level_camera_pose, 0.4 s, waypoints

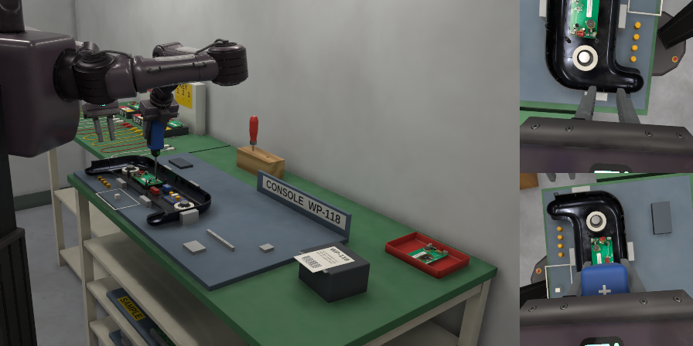R -313 480 1642, -26 91 34, 80 0 60, 42. L -491 534 1753, 21 94 -27, -80 0 -60, 30. Base. Camera 664, 1 34 94, 100 -4 0
R422620661474591534580500560042 L377633688521594473420500440030 B500500500

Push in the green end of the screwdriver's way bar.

R422621660475591534580500560032
